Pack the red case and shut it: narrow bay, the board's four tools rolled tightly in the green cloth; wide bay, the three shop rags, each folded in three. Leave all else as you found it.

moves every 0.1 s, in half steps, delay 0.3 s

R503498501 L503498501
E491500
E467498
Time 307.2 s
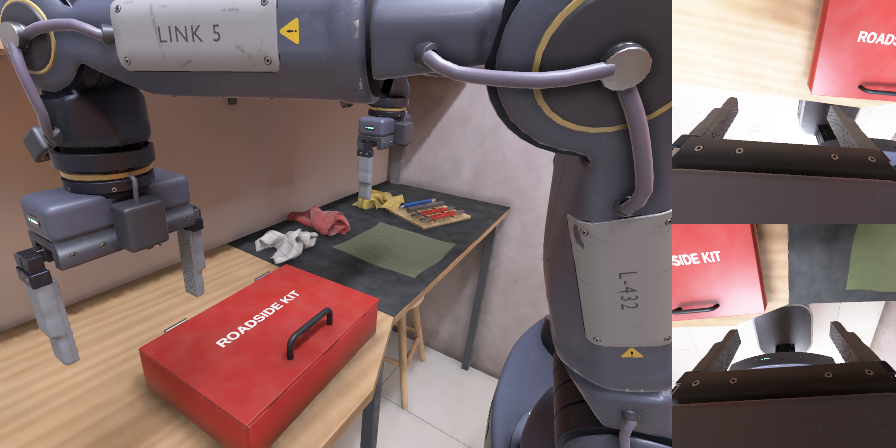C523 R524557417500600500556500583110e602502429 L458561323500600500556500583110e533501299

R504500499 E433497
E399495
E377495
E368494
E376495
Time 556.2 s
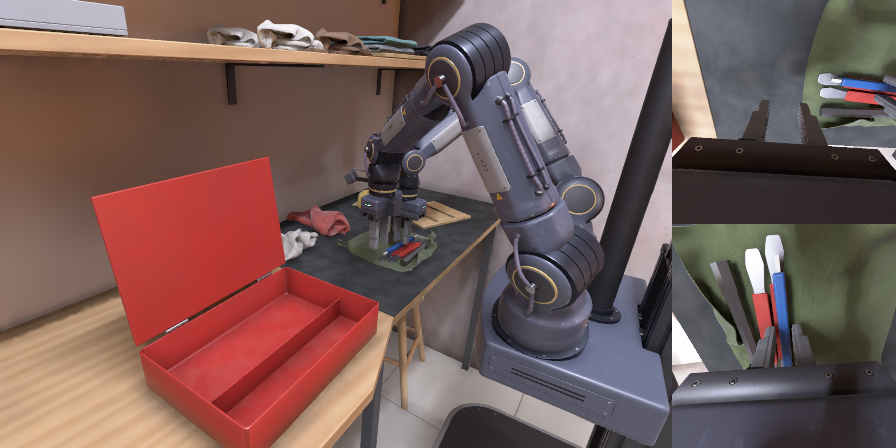C523 R551617492500600500425500567019e611510506 L531605459500600500563500577034e549504396

R521498464501492502500
R523500463500490500503
R525500462500490500500
R521498467500492500500
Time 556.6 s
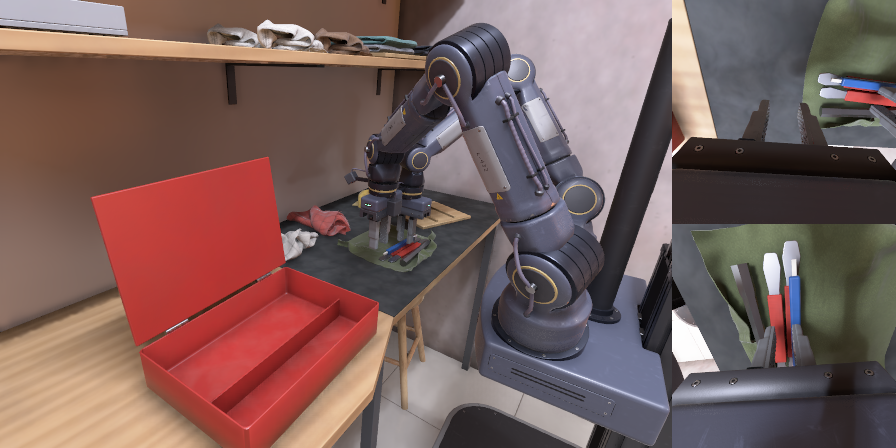C523 R553615488500600500423500564019e613509505 L531605459500600500563500577034e549504396

R514498478
hold
hold
hold
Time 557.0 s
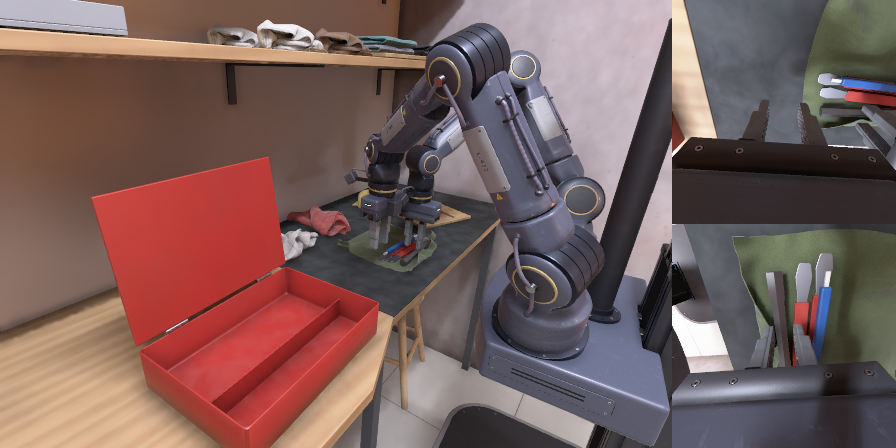C523 R558615481500600500419500559022e614507502 L531605459500600500563500577034e549504396

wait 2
R499504496
R496508491
R495510489
R495510489
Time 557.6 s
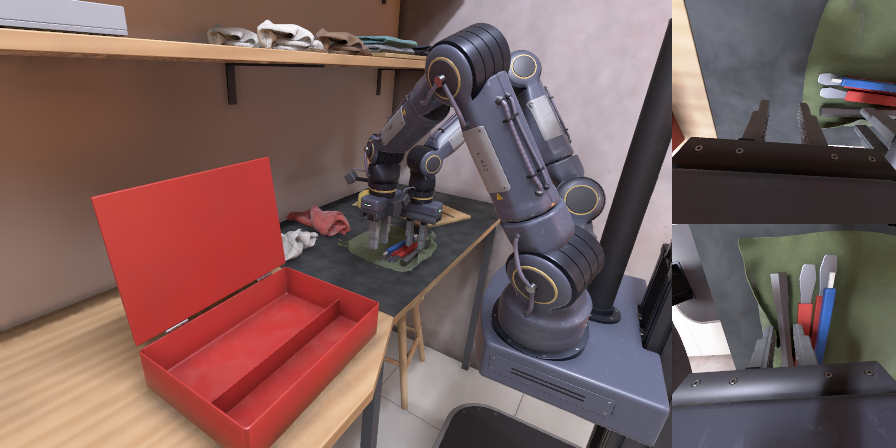C523 R558615480500600500419500559022e614506502 L531605459500600500563500577034e549504396

R497512492
R499512496
R502512499500498500500
R502512499
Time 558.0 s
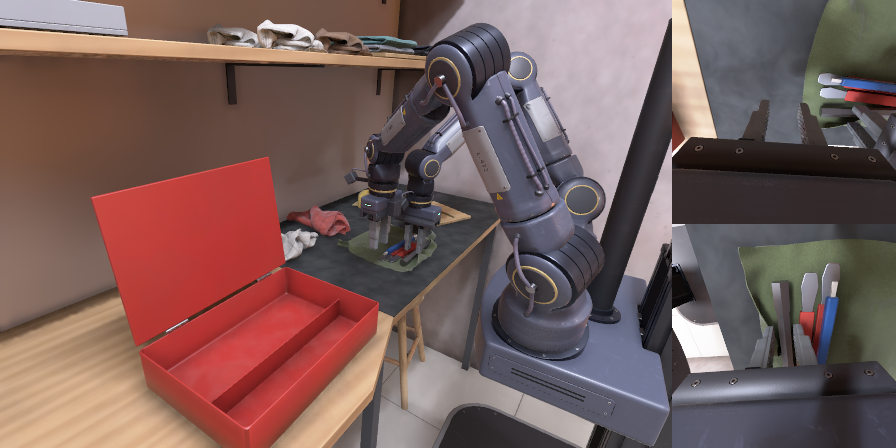C523 R557618479500600500419500559022e611507501 L531605459500600500563500577034e549504396

R502514499
R502512499
R502506499
hold
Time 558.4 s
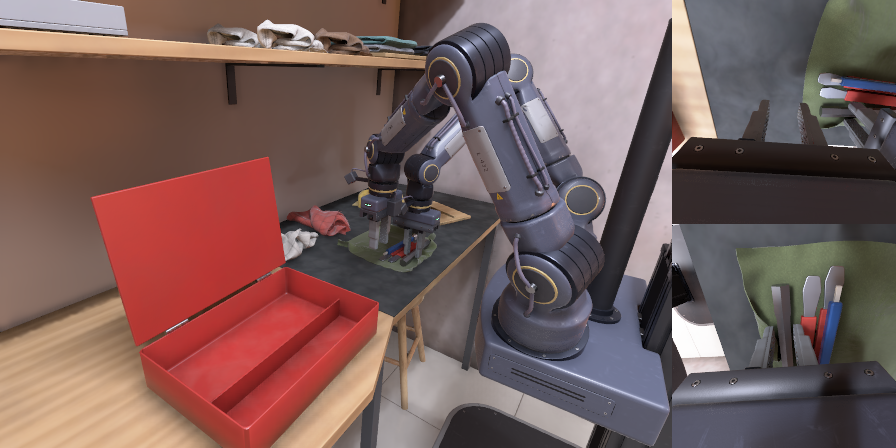C523 R556621478500600500419500558022e609509501 L531605459500600500563500577034e549504396

hold
R503500501500500500495
hold
R500498500
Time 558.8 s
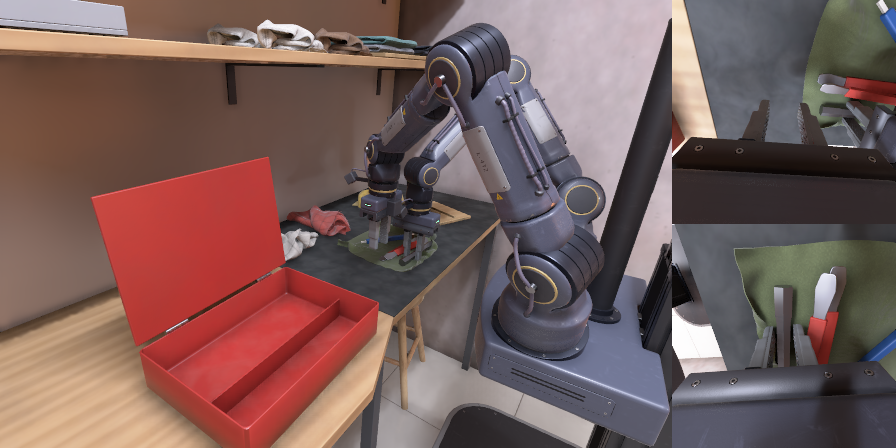C523 R556622478500600500419500558022e608509501 L531605459500600500563500577034e549504396

R500498500
R500498500500500500497
hold
hold
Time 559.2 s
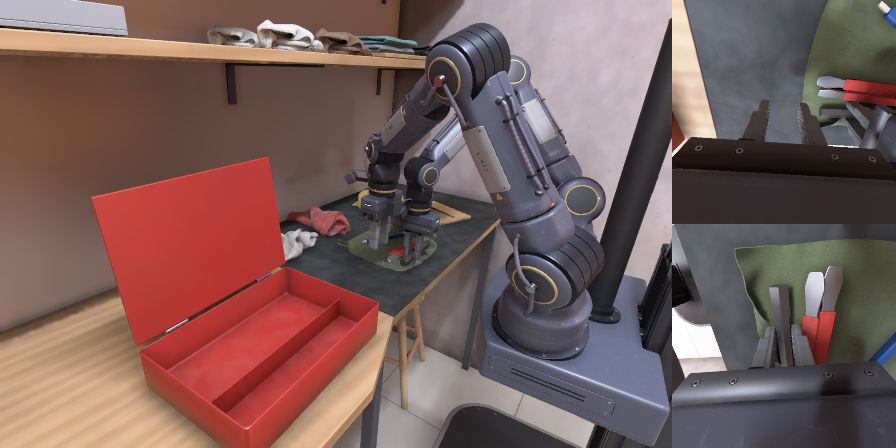C523 R556622478500600500419500558018e608509501 L531605459500600500563500577034e549504396

R502500499501500502495
hold
R500498500500500500504
hold
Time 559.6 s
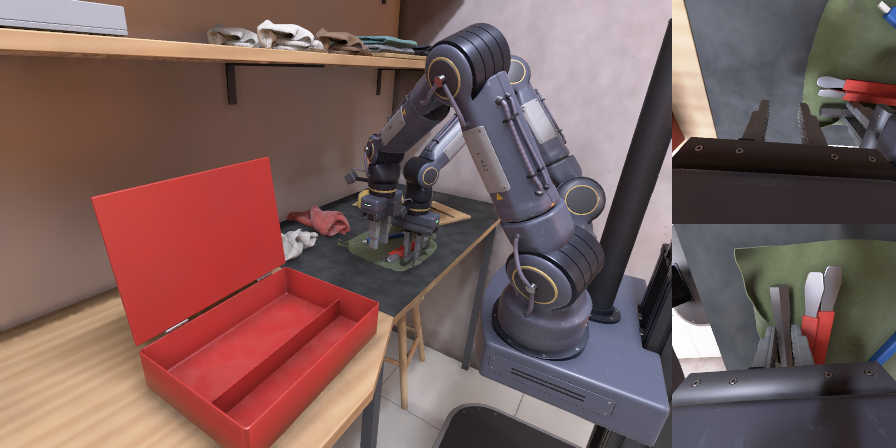C523 R556622478500600500419500559017e608509501 L531605459500600500563500577034e549504396

hold
hold
hold
hold
